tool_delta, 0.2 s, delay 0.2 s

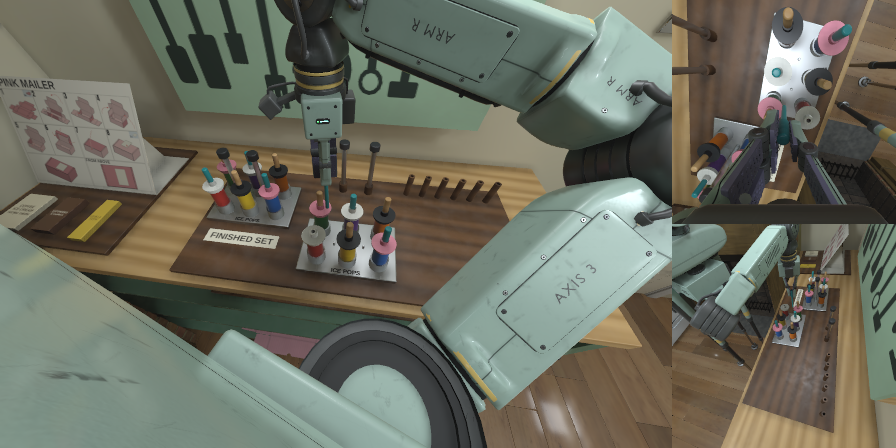R -20 269 330, 1 100 1, 9 1 -100, 11. Base. Head 26 52. Camera 514, 0 79 62, 100 0 0

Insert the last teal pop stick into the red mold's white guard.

R469549509499499500489 B500500500
